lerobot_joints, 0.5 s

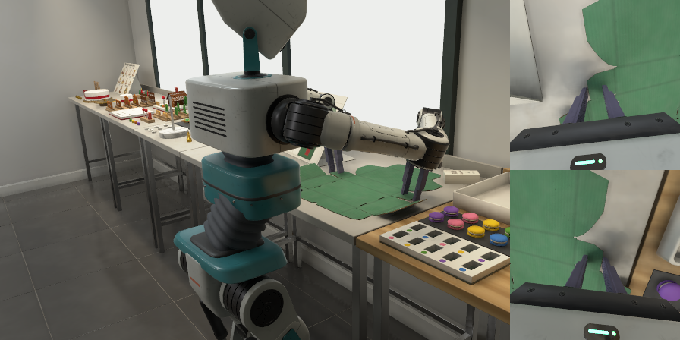R joints 70 22 -70 65 79 -85 39, 574 -104 19, 0 23 -97, 0 -97 -23, 36. L joints 93 37 -113 65 114 -67 21, 575 244 19, 0 -22 -98, -1 -98 22, 36. Torso joints 351. Base. Camera -600 -1045 582, 51 81 -30, 83 -55 -6
{"right_j1.pos": 70.5, "right_j2.pos": 21.8, "right_j3.pos": -70.3, "right_j4.pos": 65.0, "right_j5.pos": 78.5, "right_j6.pos": -84.5, "right_j7.pos": 39.4, "right_grip.pos": 28, "left_j1.pos": 92.9, "left_j2.pos": 36.6, "left_j3.pos": -112.9, "left_j4.pos": 65.3, "left_j5.pos": 113.9, "left_j6.pos": -66.6, "left_j7.pos": 21.5, "left_grip.pos": 28, "t1.pos": 350.6, "forward.pos": 0.0, "left.pos": 0.0, "turn_left.pos": 0.0}

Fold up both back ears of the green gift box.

{"right_j1.pos": 72.4, "right_j2.pos": 20.2, "right_j3.pos": -67.5, "right_j4.pos": 65.1, "right_j5.pos": 81.1, "right_j6.pos": -86.3, "right_j7.pos": 40.6, "right_grip.pos": 28, "left_j1.pos": 95.7, "left_j2.pos": 36.2, "left_j3.pos": -111.3, "left_j4.pos": 66.4, "left_j5.pos": 117.8, "left_j6.pos": -68.7, "left_j7.pos": 22.5, "left_grip.pos": 28, "t1.pos": 351.1, "forward.pos": 0.0, "left.pos": 0.0, "turn_left.pos": 0.0}
